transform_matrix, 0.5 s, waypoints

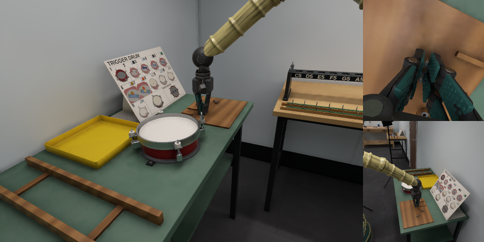R 821 -380 19, 1 1 -100, 100 5 1, 10. Base. Camera 491 482 417, 41 -80 -44, -90 -43 -6
matrix: -0.054 0.999 0.008 0.821 0.999 0.054 0.007 -0.380 0.006 0.008 -1.000 0.019; gripper: 0.010
base: 0.000 0.000 0.000

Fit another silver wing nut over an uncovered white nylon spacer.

matrix: -0.045 0.999 0.009 0.821 0.999 0.045 0.005 -0.380 0.005 0.009 -1.000 0.071; gripper: 0.000
base: 0.000 0.000 0.001
